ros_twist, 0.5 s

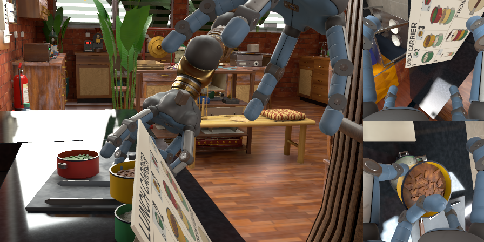R 551 380 132, 42 38 -82, 70 -71 3, 108, tips 0 -51 178, 109 0 179, -1 76 181, 26 0 113. L 414 703 354, 54 29 -79, -27 -83 -49, 195, tips 0 110 179, 110 0 179, 0 -110 179, -110 0 179. Camera 509 1239 404, -3 -98 -19, -100 3 2

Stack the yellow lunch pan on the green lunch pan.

right_twist: {linear: {x: -0.010, y: 0.025, z: -0.018}, angular: {x: 0.00, y: 0.00, z: 0.00}}
right_gripper: {position: 0.093}
right_thumb: {thumb_x: 0.000, thumb_y: 0.000, thumb_z: 0.000}
right_index: {index_x: 0.000, index_y: 0.000, index_z: 0.000}
right_middle: {middle_x: 0.000, middle_y: 0.000, middle_z: 0.000}
right_ring: {ring_x: 0.000, ring_y: 0.000, ring_z: 0.000}
left_twist: {linear: {x: 0.000, y: -0.001, z: 0.000}, angular: {x: 0.00, y: 0.00, z: 0.00}}
left_gripper: {position: 0.195}
left_thumb: {thumb_x: 0.000, thumb_y: 0.000, thumb_z: 0.000}
left_index: {index_x: 0.000, index_y: 0.000, index_z: 0.000}
left_middle: {middle_x: 0.000, middle_y: 0.000, middle_z: 0.000}
left_ring: {ring_x: 0.000, ring_y: 0.000, ring_z: 0.000}
